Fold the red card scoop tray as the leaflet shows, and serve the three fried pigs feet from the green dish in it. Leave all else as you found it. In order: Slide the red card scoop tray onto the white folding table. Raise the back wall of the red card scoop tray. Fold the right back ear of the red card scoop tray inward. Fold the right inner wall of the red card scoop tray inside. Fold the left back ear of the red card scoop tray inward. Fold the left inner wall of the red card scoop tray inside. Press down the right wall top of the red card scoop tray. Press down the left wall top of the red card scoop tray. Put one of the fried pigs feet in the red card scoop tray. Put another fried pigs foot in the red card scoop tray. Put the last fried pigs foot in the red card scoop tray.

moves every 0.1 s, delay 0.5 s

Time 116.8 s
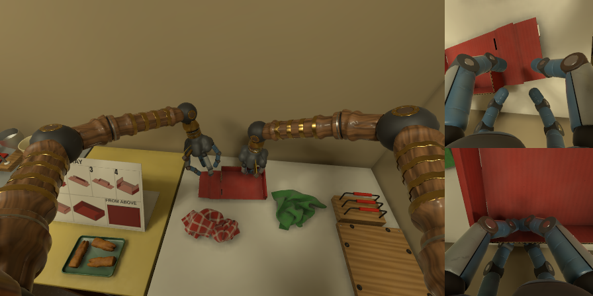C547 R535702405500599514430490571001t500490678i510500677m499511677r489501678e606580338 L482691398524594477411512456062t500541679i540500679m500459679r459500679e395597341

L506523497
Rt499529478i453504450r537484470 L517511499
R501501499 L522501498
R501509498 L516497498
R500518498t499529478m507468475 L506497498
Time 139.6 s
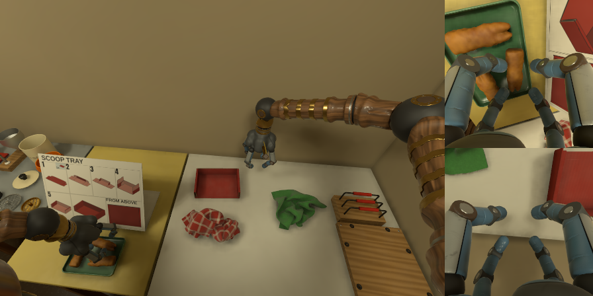C547 R542683406500600500429500570063t500459679i541500679m500542679r460500678e610572338 L387705322506598520449486585058t500539678i538500679m500461678r461500678e333555262

Lm504488505
Lm505486505
L500505498502500502500t500497500i497500500m504492504r502500500
L500500498501500503500t500497499i496500498m503497501r503500499e499510496
L499496499499500503500t500493497i490500496m503504499r509500497e499504498
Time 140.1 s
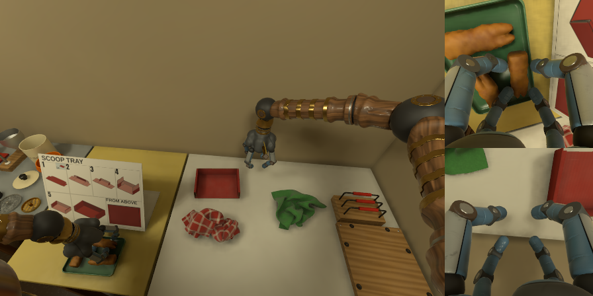C547 R541684406500600500429500570063t500459679i541500679m500542679r460500678e610573338 L387709322507598519449487585050t500539679i539500679m497470675r461500678e332560264

L498498500497500503500t500494498i491500497m503507498r509500497e501504506
L498500501496501503500t500495498i492500497m501508497r508500497e502504511
L500501501497501502500t500497499i494500498m500506498r506500498e501507507
L500502500499500501500t500497499i495501498m499506498r506500498e499511498
L500503499t500496499i494501498m499507498r507499498e498512494
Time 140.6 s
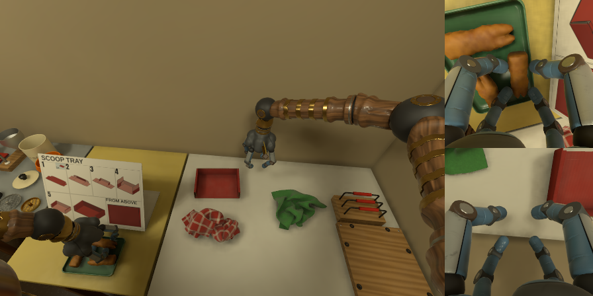C547 R541683406500600500429500570063t500459679i541500679m500542679r460500678e610572338 L386709322506598517449489585050t500536678i536500678m498467677r463500678e333559265

L500504499i493501497m499508496r508499497e498511495
L500504499t500496498e499510498
Lt500497499i495501498m498505497r506498498
Lt500498499i497502499m498504498r504498498
hold
